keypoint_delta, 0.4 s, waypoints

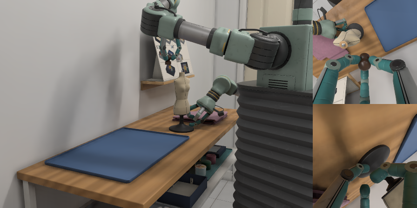R 162 368 1409, -61 77 -20, -73 -64 -24, 11, tips 0 3 145, 16 10 108, -17 10 108. L 50 57 1377, -1 100 0, -46 -1 -89, 21, tips 0 18 146, 17 -9 146, -16 -10 146. Base. Camera 1228, 0 19 98, 100 1 0

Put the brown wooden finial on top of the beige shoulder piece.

R499501500497498499504504501t500494503i499499500m500500500 L565516516515499509492499487t500490495i486508492m515509492 B500500500
